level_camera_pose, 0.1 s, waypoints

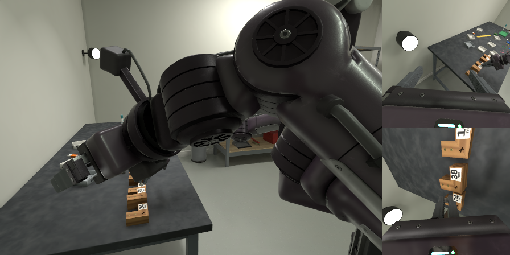R -190 400 733, -44 82 -35, 81 54 24, 9. L -138 130 293, -70 51 49, 53 -9 84, 110. Base. Camera 1359, 0 25 97, 100 0 0
R453600433456582465581554524009 L466533323430551549553491584110 B500500500

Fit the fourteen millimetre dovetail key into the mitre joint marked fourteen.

R452601437455585473589545497000 L466533323429551549553492584110 B500499500
